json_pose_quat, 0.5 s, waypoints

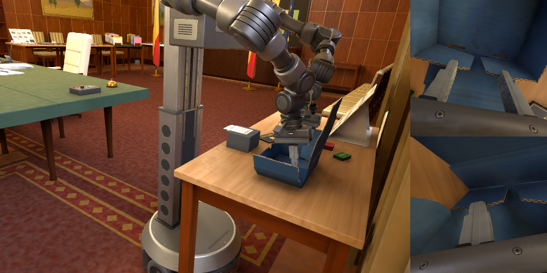R 525 -142 86, 24 3 -97, -96 -10 -25, 0. L 462 95 86, -1 0 -100, -100 -9 1, 57. Base. Camera 781 -1012 469, -55 76 -35, 79 61 7
{"right": {"position": [0.525, -0.142, 0.086], "rotation": [0.094, -0.738, 0.663, -0.082], "gripper": 0.000}, "left": {"position": [0.462, 0.095, 0.086], "rotation": [0.003, 0.738, -0.675, -0.002], "gripper": 0.057}, "base": [0.000, 0.000, 0.000]}

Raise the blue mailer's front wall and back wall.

{"right": {"position": [0.520, -0.148, 0.108], "rotation": [0.094, -0.718, 0.686, -0.073], "gripper": 0.040}, "left": {"position": [0.464, 0.095, 0.072], "rotation": [-0.001, 0.737, -0.676, 0.001], "gripper": 0.060}}
